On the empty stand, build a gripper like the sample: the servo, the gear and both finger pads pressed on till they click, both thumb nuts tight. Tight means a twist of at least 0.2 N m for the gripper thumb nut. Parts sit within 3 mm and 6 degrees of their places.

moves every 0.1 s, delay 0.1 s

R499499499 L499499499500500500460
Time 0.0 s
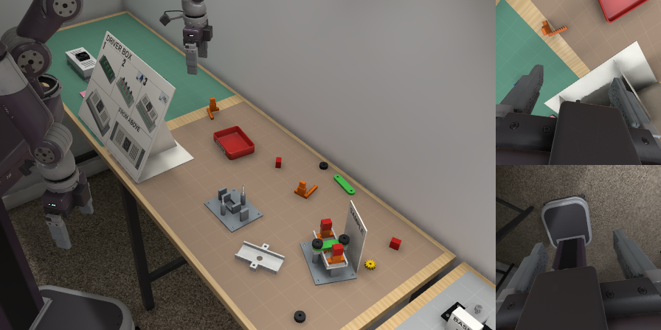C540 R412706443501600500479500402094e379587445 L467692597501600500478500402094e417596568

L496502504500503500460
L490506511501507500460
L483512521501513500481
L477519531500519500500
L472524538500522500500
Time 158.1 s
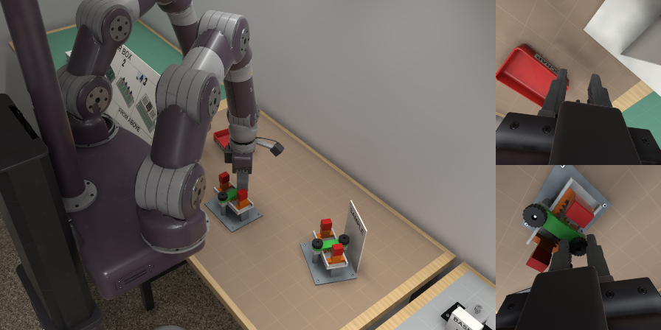C540 R502729506501600500524500597024e492609478 L470728566500600501410500543032e451607542

R499501498499552500500
R499501498499553500500
R499501498499553500500
R499501497499552500500
R499501497499552500500
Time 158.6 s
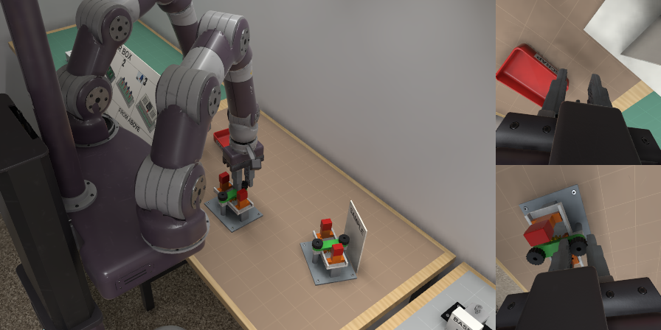C540 R503729506500600500594500534024e492609478 L470728566500600501410500543032e451607542

R499501497499553500500
R499501497499553500500
R498501497499552500500
R498501498499552500500
R498501498499553500500
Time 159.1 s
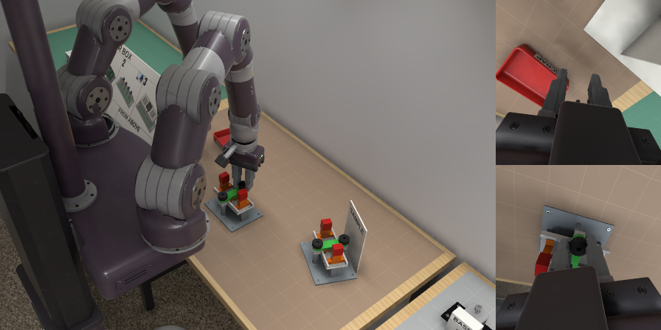C540 R503729506500600500580500441024e492610478 L470728566500600501410500543032e451607542

R498501498500553500500
R498501498500552500500
R498501498499552500500
R498501498499553500500
R498501498499552500500
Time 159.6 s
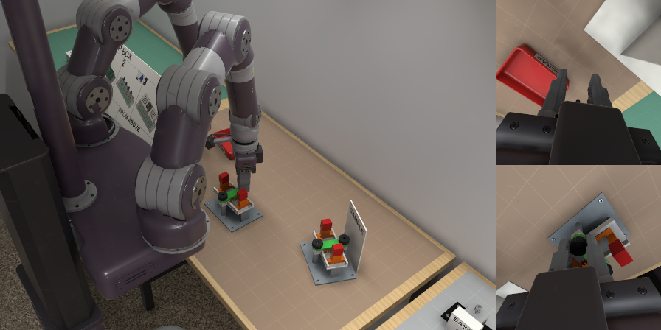C540 R503729506499600501494501400024e492609478 L470728566500600501410500543032e451607542

R498501498499552500500
R498501498499552500500
R498501498499553500500
R498501499500553500500
R498501499500552500500
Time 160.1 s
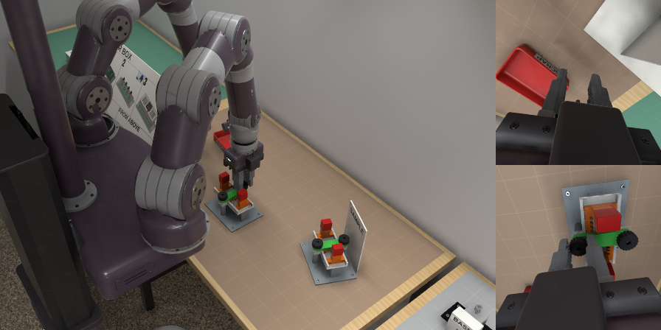C540 R503729506500600501413501450024e492609478 L470728566500600501410500543032e451607542

R498501499500552500500
R499501499500549500500
R499500499500531500500
hold
hold
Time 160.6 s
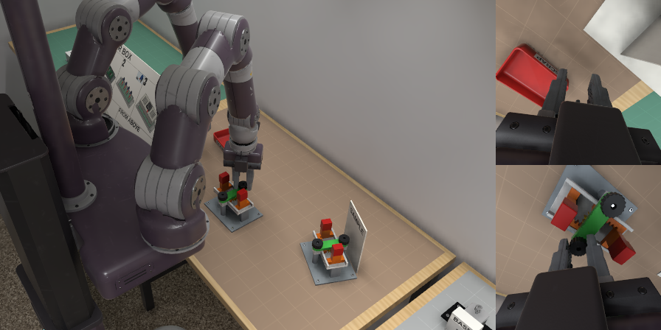C540 R503730506501600501401501514024e492609478 L470728566500600501410500543032e451607542

R499500499500500501500
hold
hold
R499500499500499500514
R499500499500495500508
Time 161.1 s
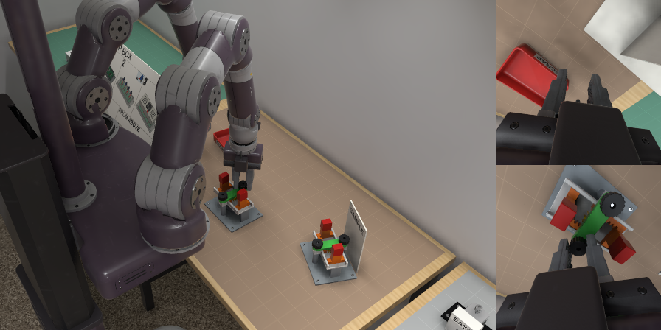C540 R503730506501600501401501514033e492609478 L470728566500600501410500543032e451607542

R499500499500476501500
R499500499500456501500
R500500498500447501500
R500499498500445501500
R500499499500444500500
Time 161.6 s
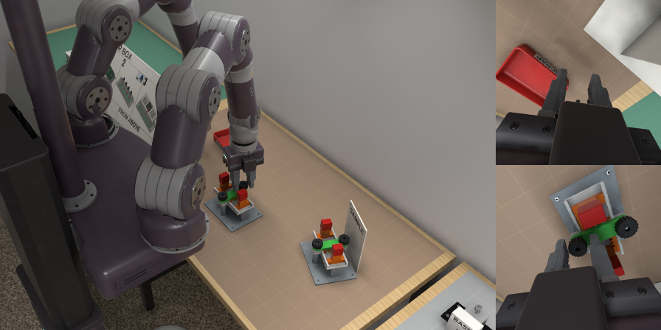C540 R502730505499600500418500442032e492610478 L470728566500600501410500543032e451607542

R499499499501444500500
R499499498500444501500
R500499498500445501500
R500500499500445500500 L500499499
R500500499501444500500
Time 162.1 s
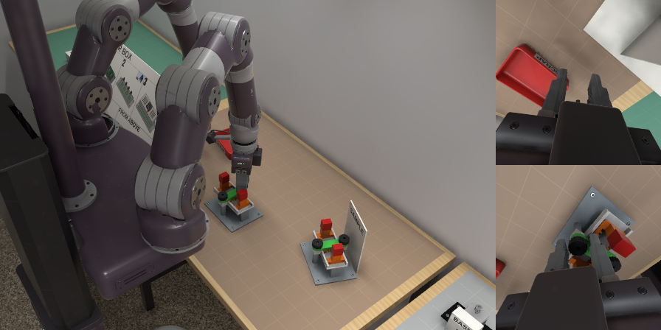C540 R502730505499600500509500400032e492610478 L470728566500600501410500543032e451607542

R500499499500444501500
R500499498500445500500
R500499499500445500500
R499499499500445500500
R500499499500444501500
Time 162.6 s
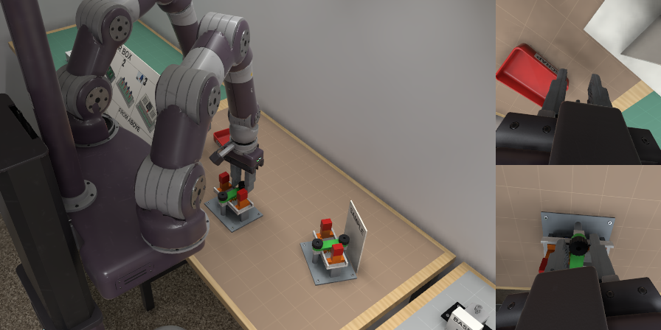C540 R502730505500600499591500458032e492610478 L470728566500600501410500543032e451607542

R500499498500444501500
R500499499501445500500
R500499499501445500500
R500499499500444500500
R500499499500445500500
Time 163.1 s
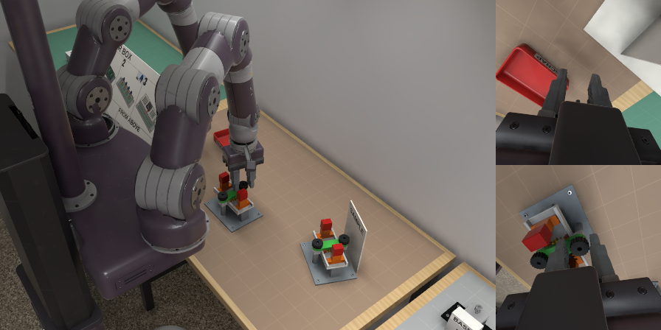C540 R502730505500600499582500558032e492610478 L470728566500600501410500543032e451607542

R500500499500445500500
R500500499500445500500
R500499499501445500500
R500499498501444501500
R499499498500444501500
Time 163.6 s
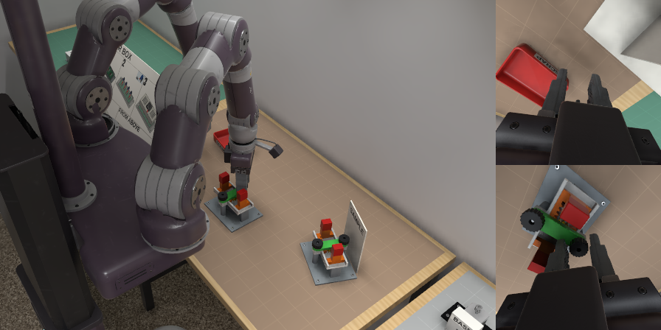C540 R502730506501600500491500600032e492610478 L470728566500600501410500543032e451607542

R499499499500445500500
R500499499501445500500e502498503 Le500500499
R500499498501449500468
R500500498500468500500
R499500499500493500500
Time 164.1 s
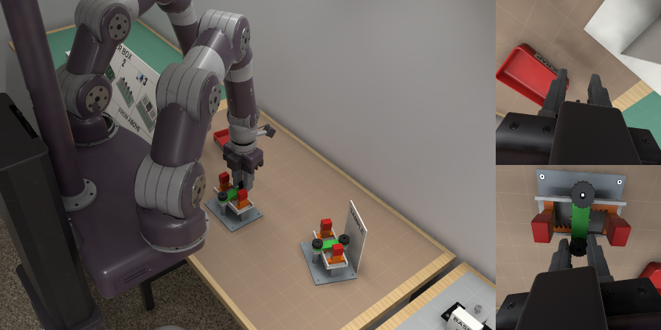C540 R502730505501600501417500555024e492609478 L470728566500600501410500543032e451607542

R499500499500522500500
R499500499500545500500
R500500499500554500500
R500500499500556500500
R500500498500556499500
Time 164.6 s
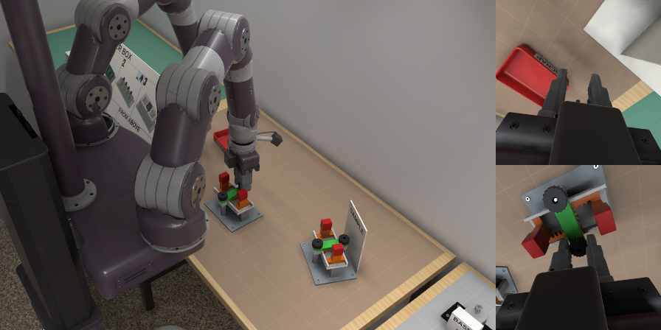C540 R502730506501600500476500597024e492609478 L470728566500600501410500543032e451607542

R500500498499555500500
R500500498499556500500
R500500498499556500500
R500500498499555500500
R499500497499555500500
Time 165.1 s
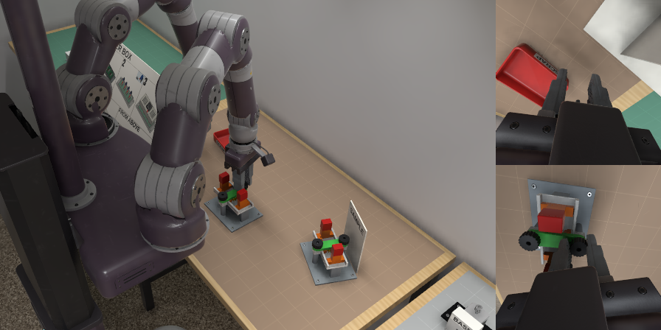C540 R502730506500600500572500569024e492609478 L470728566500600501410500543032e451607542

R499500497499556500500
R499500497499556500500
R499500497499556500500
R499500497499556500500
R498500497499555500500
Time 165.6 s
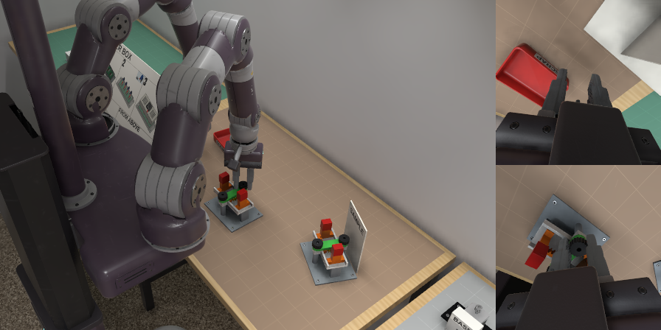C540 R503730506500600500596500472024e492610478 L470728566500600501410500543032e451607542

R498500497499555500500
R498500497499556500500
R498500497499556500500
R498500497499555500500
R498500498499555500500
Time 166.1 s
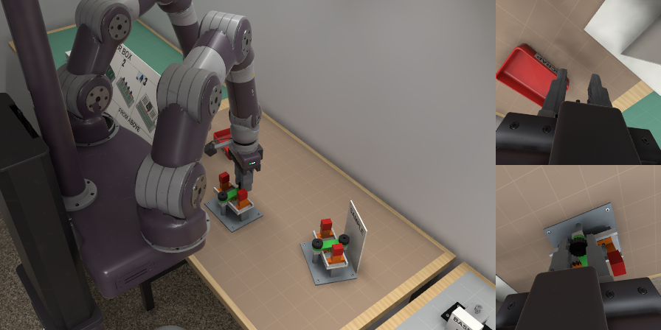C540 R503730506499600501524501403024e492609478 L470728566500600501410500543032e451607542

R498500498499556500500
R498499498499556500500
R498499498499555500500
R498499499499556501500
R498499499499556501500
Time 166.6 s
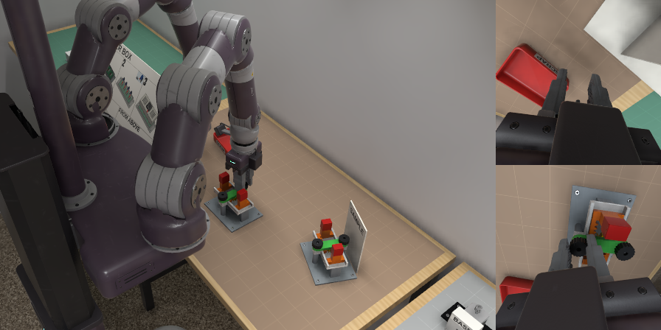C540 R503730505500600501428501430024e492609478 L470728566500600501410500543032e451607542

R498499499499555500500
R498499499500555500500
R498499499500552500500
R499499499500533500500
hold
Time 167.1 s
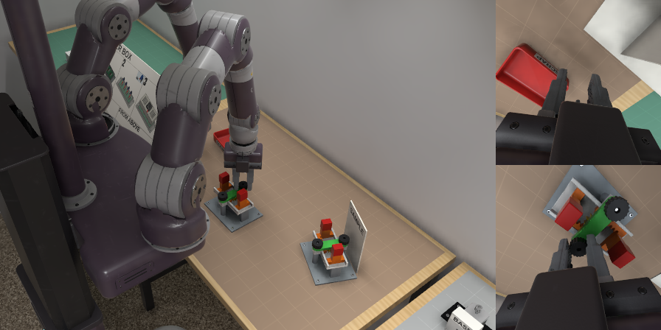C540 R503730505500600501401500513024e492609478 L470728566500600501410500543032e451607542

R499499499500502500500
hold
hold
R499499499500499500515
R499499499500495500508
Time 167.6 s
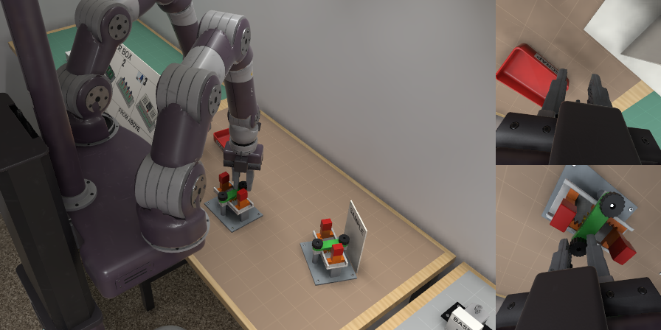C540 R502730505500600501401500515039e492609478 L470728566500600501410500543032e451607542

R499499499500476500500
R500499499500456500500
R500500499500446501500
R500500499501444501500
R500499499501444501500
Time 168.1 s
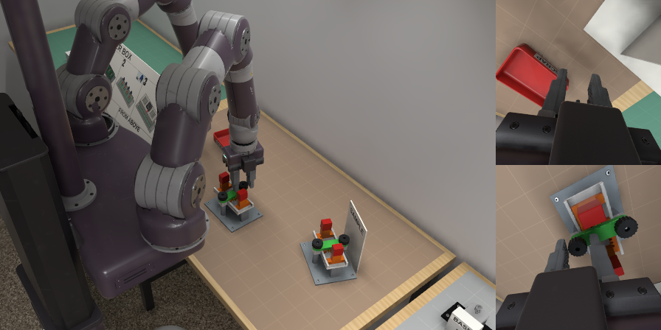C540 R502730506499600501419500442032e492610478 L470728566500600501410500543032e451607542

R500499499500445500500
R499499498500445500500
R499499498500444500500
R500499498500444501500
R500500499500444501500
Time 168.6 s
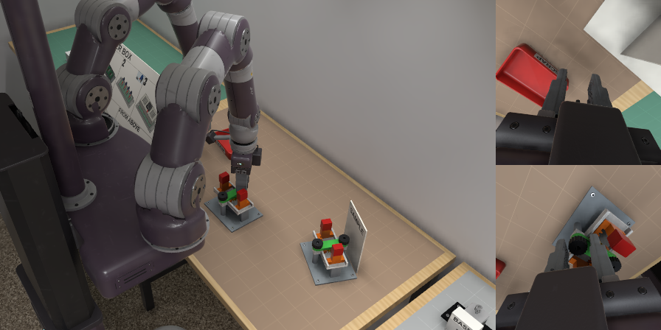C540 R502730505499600500509500400032e492610478 L470728566500600501410500543032e451607542

R500500499500444500500
R500499499501445500500
R500499499501445501500
R500499498500444500500
R500499498500445500500
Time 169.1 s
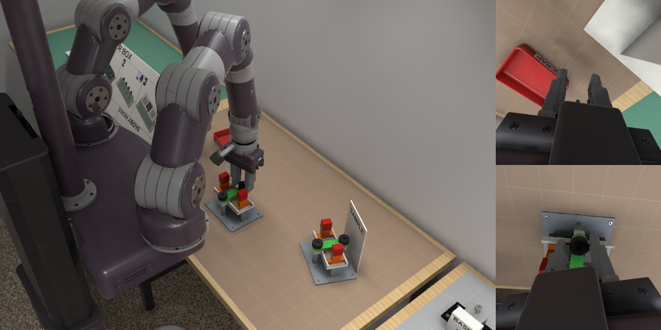C540 R502730505500600499591500459032e492610478 L470728566500600501410500543032e451607542

R500499499500445500500
R500499499500445500500
R499499499500444500500
R500499499500444500500
R500499499500445500500
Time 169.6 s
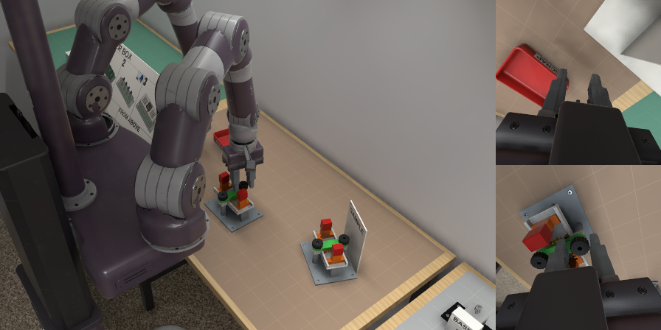C540 R502730505501600499582500558032e491610478 L470728566500600501410500543032e451607542

R500500499500445501500
R500500499501444501500
R500499499501445500500
R500499498500445500500
R499499498500444500500
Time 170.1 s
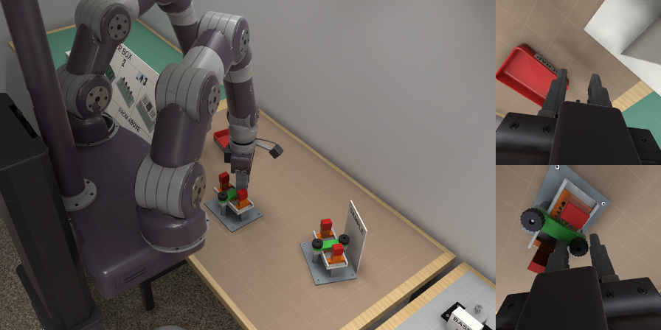C540 R502730505501600500491500600032e492610478 L470728566500600501410500543032e451607542

R500499499501444500500
R500499499501445501500
R500499499500449501468
R500499499500468500500
R499499498500493500500
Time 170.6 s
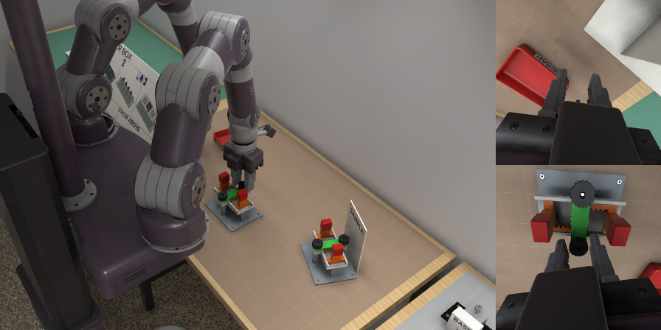C540 R503730506500600500417500555032e492610478 L470728566500600501410500543032e451607542

R499500498500522500500
R500500499500544499500
R500499499500553499500
R500499499500556499500
R500499499500556499500
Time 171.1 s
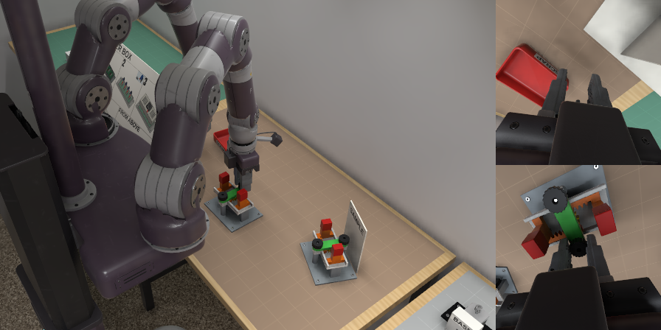C540 R502730506501600500476500597024e492610478 L470728566500600501410500543032e451607542

R500499498500555499500
R500499498500555500500
R500499498499556500500
R500499497499556500500
R500499497499556500500
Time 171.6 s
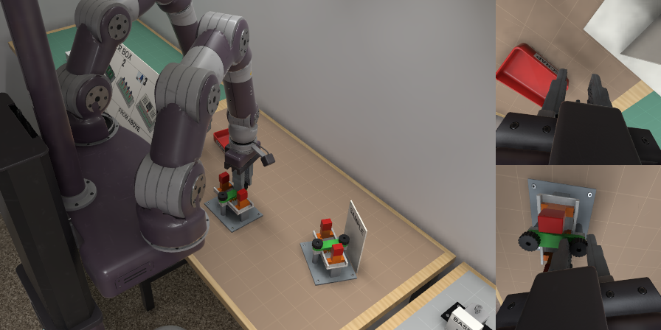C540 R502730506501600500572500569024e492610478 L470728566500600501410500543032e451607542

R500499497499556500500
R499499497499555500500
R499499497499555500500
R499499497499555500500
R498499497499556500500
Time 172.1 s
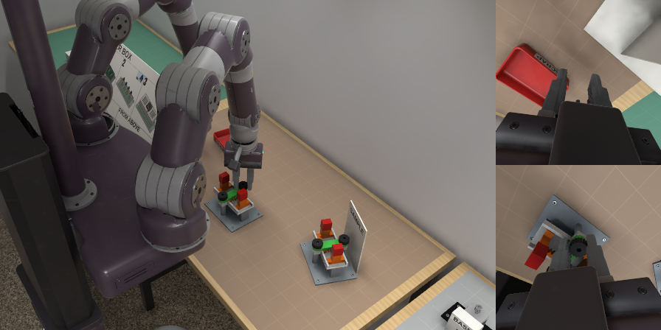C540 R503730506500600500596500473024e492610478 L470728566500600501410500543032e451607542

R498499497499556500500
R498499497499555500500
R498499497499556500500
R498499497499556500500
R497499497499555500500
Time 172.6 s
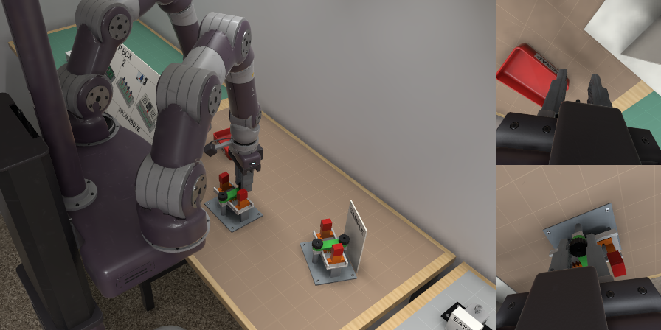C540 R503730506499600500524501403024e492610477 L470728566500600501410500543032e451607542

R497499498499555500500
R497499498499556500500
R497498498499556500500
R497498499499556500500
R498498499499555500500
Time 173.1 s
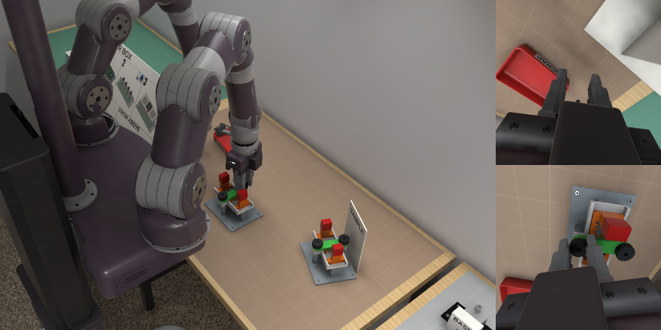C540 R503730505500600501428501431024e492610477 L470728566500600501410500543032e451607542

R498498499500555500500
R498498499500556500500
R498498499500552500500
R498498500500532500500
R499498500500511500500
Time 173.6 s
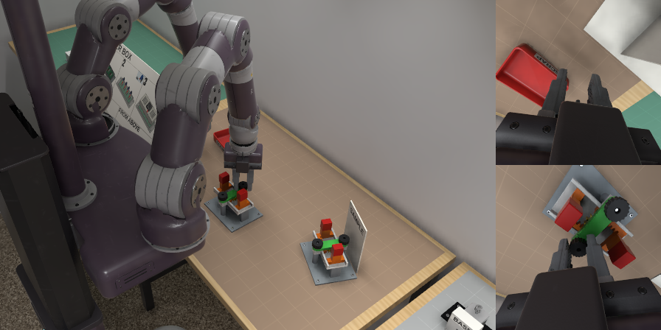C540 R503730505500600501401500513024e492610478 L470728566500600501410500543032e451607542

hold
hold
hold
R499498500500499500514
R499498500500495500507
R499499499500476501500
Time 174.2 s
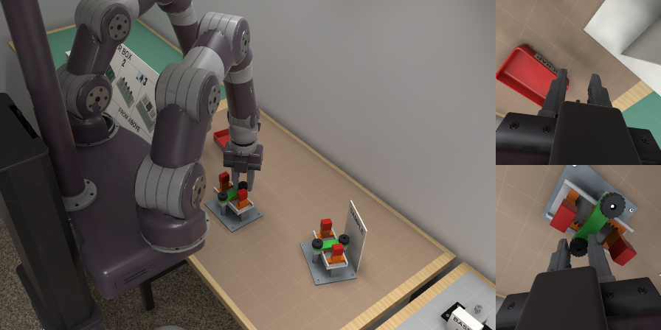C540 R502730506501600501401500513038e492610478 L470728566500600501410500543032e451607542

R499500498500456501500
R500500498500446500500
R500499499501444500500
R500499499501444501500
R500499498500445501500
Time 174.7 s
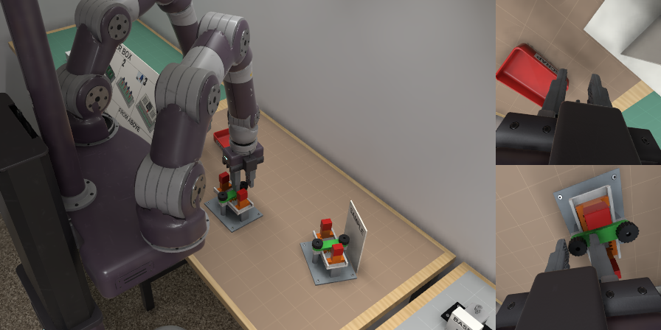C540 R502730506500600501425500434031e492610477 L470728566500600501410500543032e451607542

R499499498500445500500
R499499499500444500500
R500499499500444500500
R500499499500444501500
R500499499500445501500
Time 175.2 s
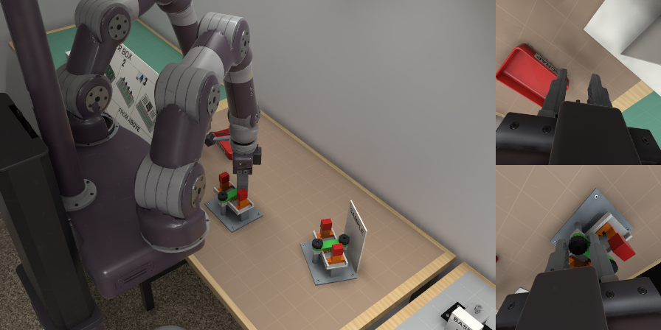C540 R502730505499600500520500402031e492610477 L470728566500600501410500543032e451607542

R500499498500445500500
R500499498500444500500
R500500499500444501500
R500500499500445501500
R500499499501445500500
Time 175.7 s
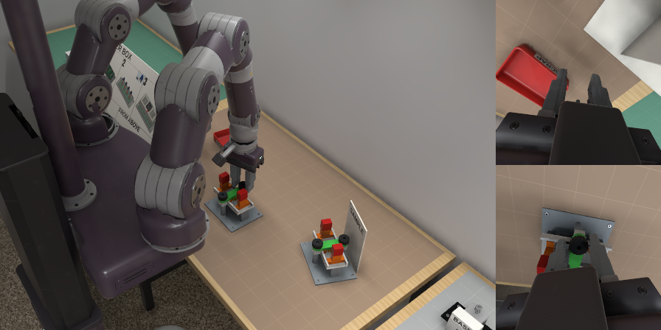C540 R502730505499600499595500468031e492610478 L470728566500600501410500543032e451607542

R499499499501445500500
R499499498500445500500
R500499498500444500500
R500499499500444500500
R500499499500445500500
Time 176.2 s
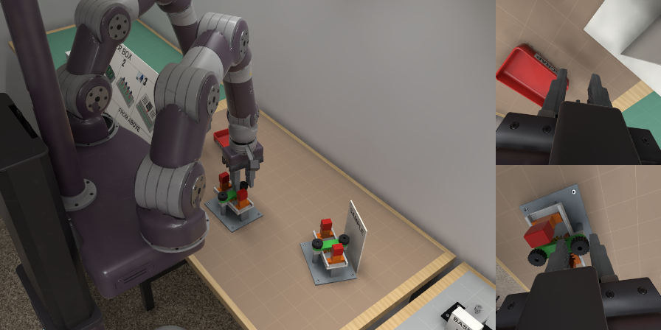C540 R502730505501600499575500566031e491610477 L470728566500600501410500543032e451607542

R500500499500445500500
R500499499501444501500
R500499499501445501500
R500499499500445500500
R500499498500444500500
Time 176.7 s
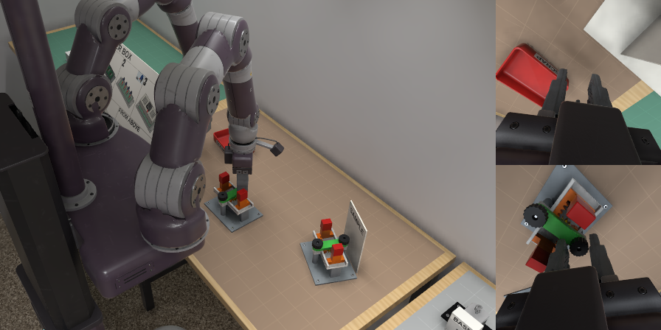C540 R502730506501600500481500598031e491610478 L470728566500600501410500543032e451607542

R500499499501444500500
R500499499501449500468
R499499498500469500500
R500499499500493500500
R499499499500522500500
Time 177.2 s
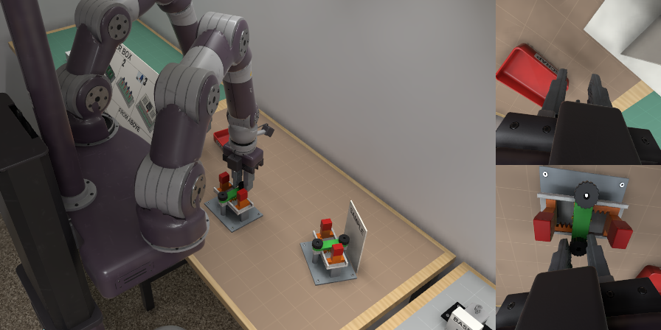C540 R502730505501600501417500555025e491610477 L470728566500600501410500543032e451607542

R499499499500545500500
R500499499500555500500
R500499499500556500500
R500499498500555500500
R500499498500556499500
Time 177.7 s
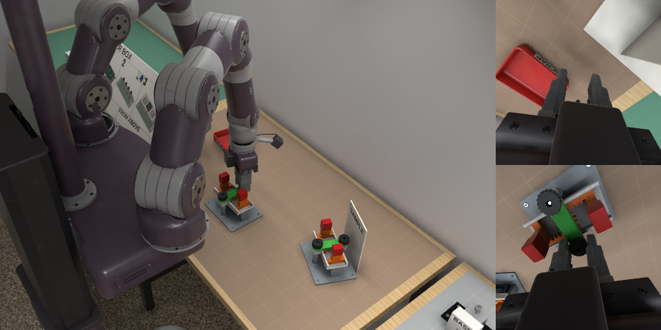C540 R502730506501600500487500599024e491610477 L470728566500600501410500543032e451607542

R500499498499556499500
R500499498500555500500
R500499498500555500500
R499499497499556500500
R499499497499555500500
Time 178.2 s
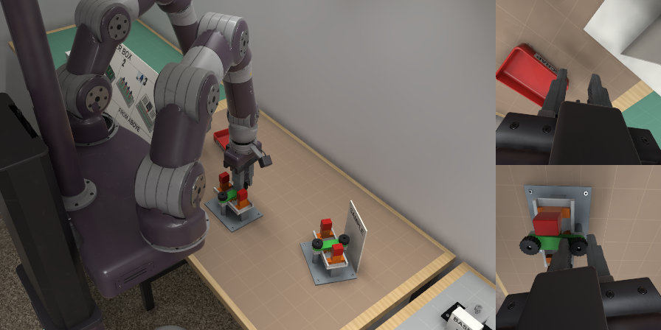C540 R502730506500600500579500561024e491610477 L470728566500600501410500543032e451607542

R499499497499555500500
R499499497499556500500
R499499497499556500500
R498499497499555500500
R498499497499555500500
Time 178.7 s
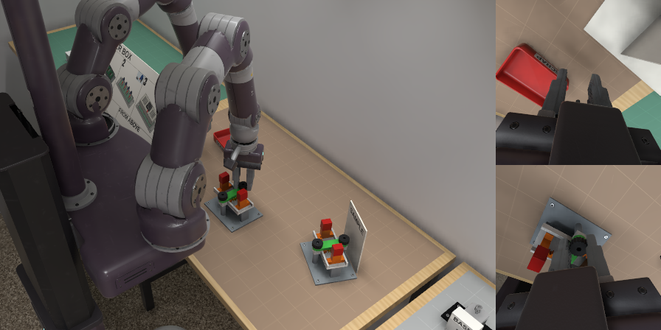C540 R503730506500600500593500462024e492610477 L470728566500600501410500543032e451607542

R498499497499555500500
R498499497499556500500
R498499497499556500500
R498499498499556500500
R498499498499555500500
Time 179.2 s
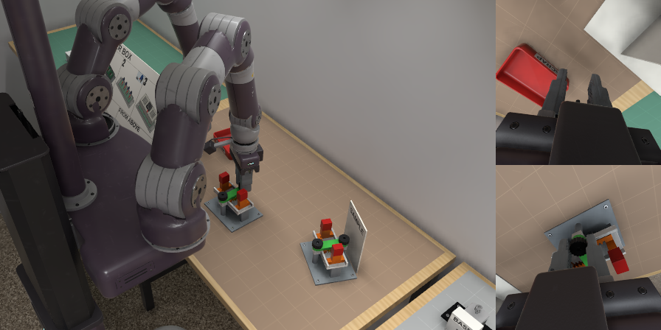C540 R503730506499600501514501401024e492610477 L470728566500600501410500543032e451607542

R498499498499556500500
R498499498499556500500
R498499499499556500500
R498499499499555500500
R498499499500555500500
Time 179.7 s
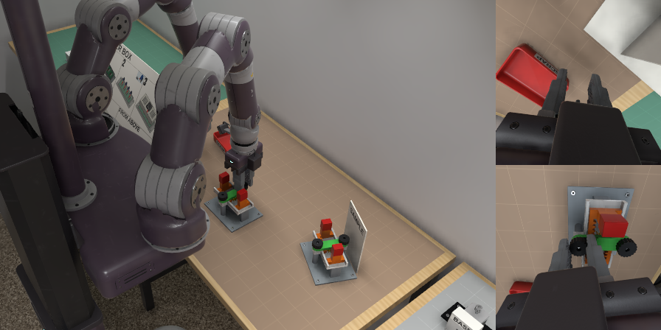C540 R503730505500600501421501438024e492610477 L470728566500600501410500543032e451607542

R498499499500555500500
R498499499500552500500
R499499499500532500500
R499499499500511500500
R499499499500502500500
